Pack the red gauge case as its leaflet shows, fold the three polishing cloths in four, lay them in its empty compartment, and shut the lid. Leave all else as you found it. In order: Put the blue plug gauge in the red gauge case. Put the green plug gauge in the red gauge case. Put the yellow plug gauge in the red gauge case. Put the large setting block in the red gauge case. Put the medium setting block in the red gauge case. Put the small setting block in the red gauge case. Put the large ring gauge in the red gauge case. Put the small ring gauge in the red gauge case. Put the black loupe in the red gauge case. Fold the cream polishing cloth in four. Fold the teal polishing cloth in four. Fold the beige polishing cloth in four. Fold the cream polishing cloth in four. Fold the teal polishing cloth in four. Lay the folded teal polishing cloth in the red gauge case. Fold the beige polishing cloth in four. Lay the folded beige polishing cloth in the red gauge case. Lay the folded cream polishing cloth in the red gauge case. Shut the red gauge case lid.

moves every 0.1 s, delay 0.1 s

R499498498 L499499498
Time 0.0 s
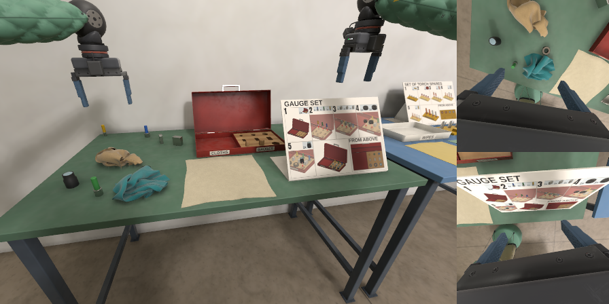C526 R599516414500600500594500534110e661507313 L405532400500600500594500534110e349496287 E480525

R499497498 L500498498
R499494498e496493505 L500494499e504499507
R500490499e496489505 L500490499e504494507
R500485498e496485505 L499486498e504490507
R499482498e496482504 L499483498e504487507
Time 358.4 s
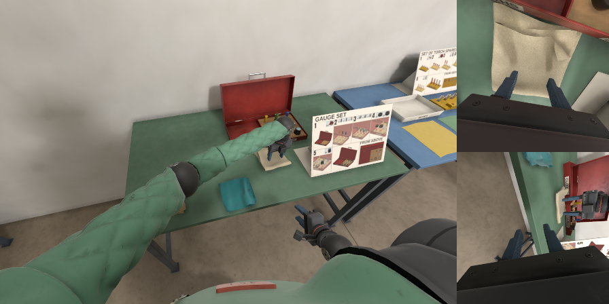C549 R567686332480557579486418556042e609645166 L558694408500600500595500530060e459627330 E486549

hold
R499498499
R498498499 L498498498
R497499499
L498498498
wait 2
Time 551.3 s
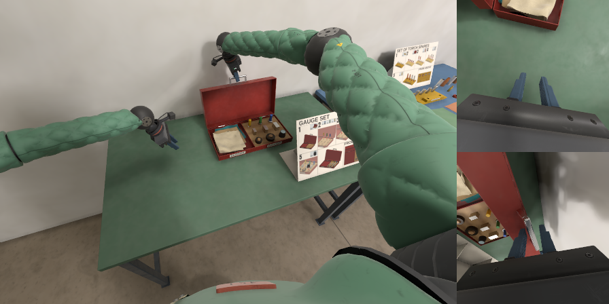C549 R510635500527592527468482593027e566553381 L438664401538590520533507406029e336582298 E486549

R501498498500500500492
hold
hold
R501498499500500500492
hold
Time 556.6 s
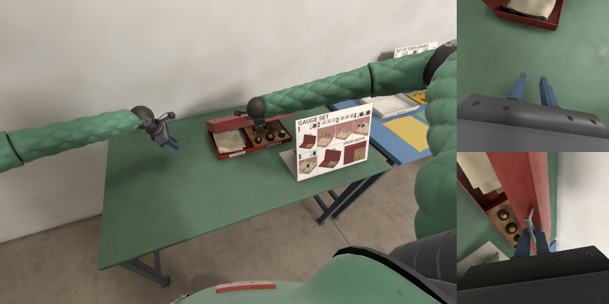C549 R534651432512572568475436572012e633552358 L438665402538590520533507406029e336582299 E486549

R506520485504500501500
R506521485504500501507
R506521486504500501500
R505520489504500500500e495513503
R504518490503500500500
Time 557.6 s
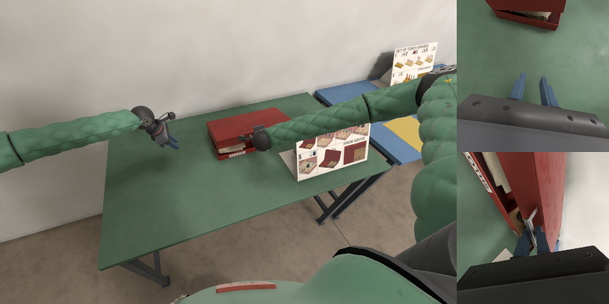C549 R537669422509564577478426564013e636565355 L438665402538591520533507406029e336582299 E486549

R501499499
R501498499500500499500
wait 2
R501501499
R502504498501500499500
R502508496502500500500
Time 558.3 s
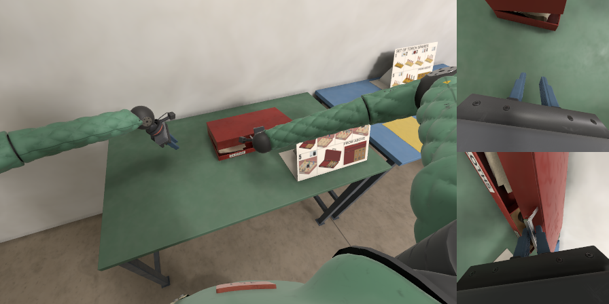C549 R537671422509563577478426563013e636567355 L438665402538590520533507406029e336582299 E486549

R502512495502500500500
R502513495502500499500
R502511496502500499500e490508506
R502510496502500500500
R502509497502500500500
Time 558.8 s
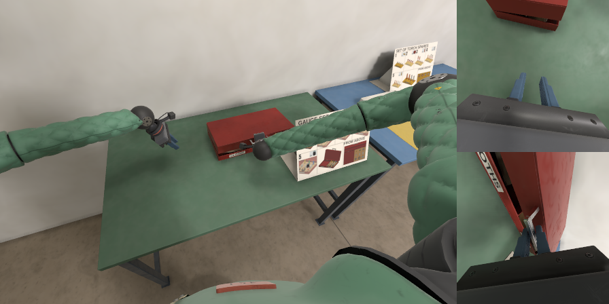C549 R538678420508560579479423560014e635571355 L438664402538591520533507406029e335582299 E486549

R502507497502500499500
R501505498502500499500
R501505498
R501504498501500499500
R501503499501500499500
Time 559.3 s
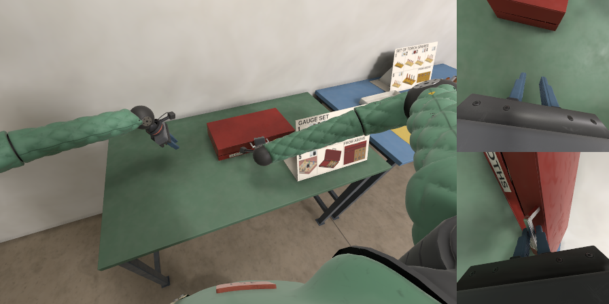C549 R538682419508558581480421558014e634574355 L438664402538591520533507406029e335582299 E486549

R501501499
R501499499
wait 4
R501499499500500499510
R501499499500500499503
R501499499500500499510
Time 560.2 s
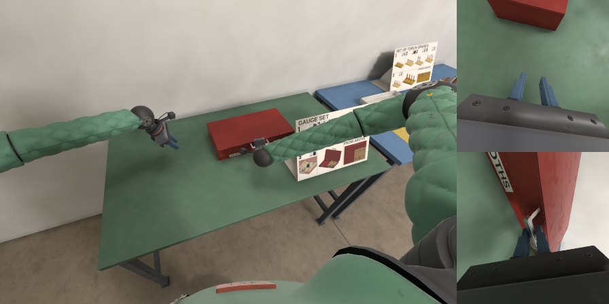C549 R539683419508558581480421558023e634575355 L438664402538590520533507406029e336582299 E486549

R499497499
R499495495501500500507
R498492490
R497488485500500499504e497496503 L499498498500500500503
R496484482499500499500e498493503 L500497497
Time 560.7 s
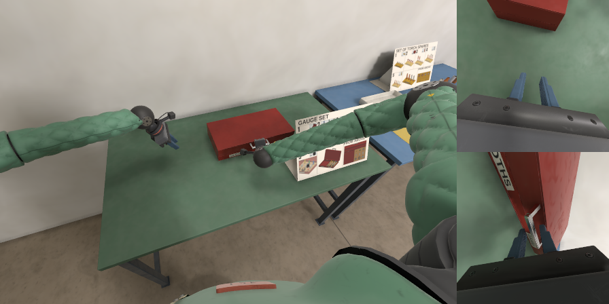C549 R538681416508557582480421558032e635574355 L438664402537591520533507406029e335582299 E486549

R495479479498500499512e501492501 L501495494501500500515
R492473476497500499500e501490501 L502492491
R489465475496500499518e498486503 L503488487500500500517
R486461474494500498500e497482505 L504486484
R485460475494500497517e496482506 L505485483500500500518
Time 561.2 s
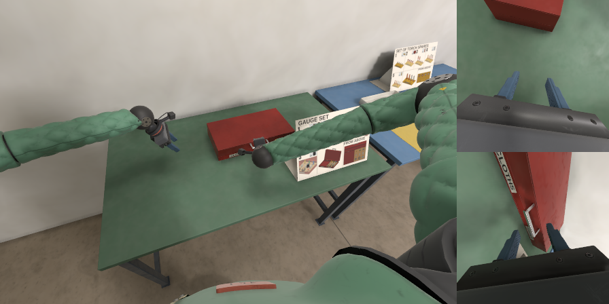C549 R534667404509562578478425562062e637567354 L439661398537590520533507406061e333580297 E486549

R485459475494501497500e494482507 L505485483
R485461475493501497516e492482508 L505486483500500500515
R485461476494500498500e490482508 L504486483
R488468479495500498506 L503488486500500500507
R492476485496500499500 L503490490
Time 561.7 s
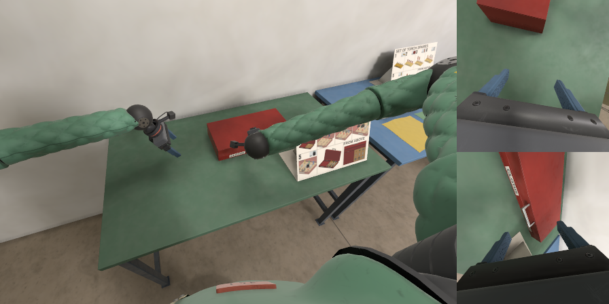C549 R527647392512570571475433570100e635557357 L442654390537591521533508406100e330577294 E486549

R495486492498500499500 L502493494
L501497497
R500498499
hold
hold
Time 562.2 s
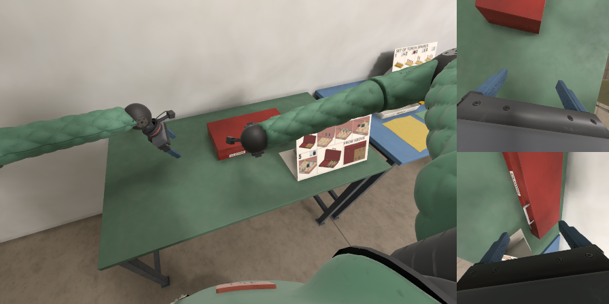C549 R525642389513572569474436572100e635555357 L443652388537591521533508406100e330576294 E486549

hold
R500499498
R500500499 L499498498
R500500499 L498498498
hold
hold
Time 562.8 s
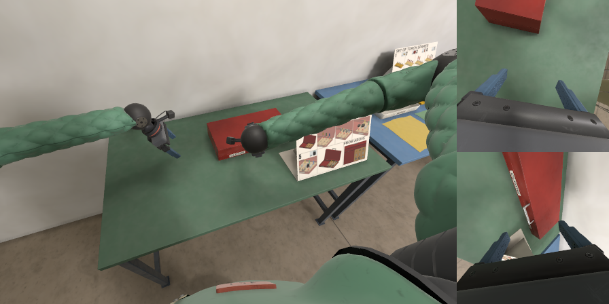C549 R526642389513572569474436572100e635555357 L442652388537591520533508406100e330576293 E486549

hold
hold
hold
hold
hold
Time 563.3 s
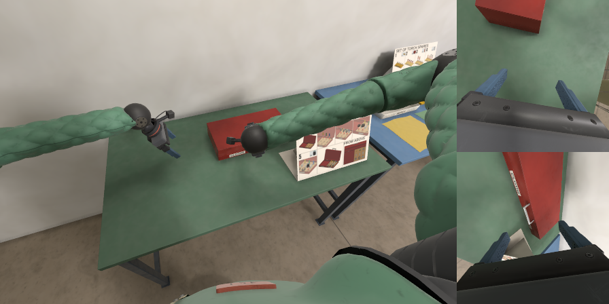C549 R526642389513572569474436572100e635555357 L442652388537591520533508406100e330576293 E486549

hold
hold
hold
hold
hold
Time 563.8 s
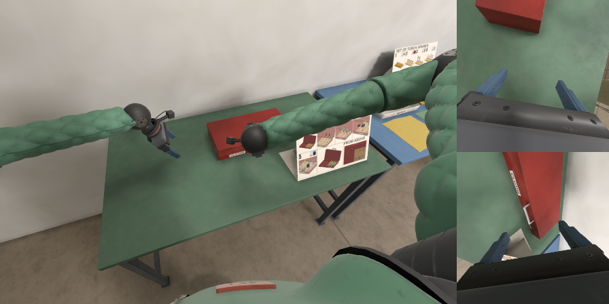C549 R526642389513572569474436572100e635555357 L442652388537591520533508406100e330576293 E486549

done
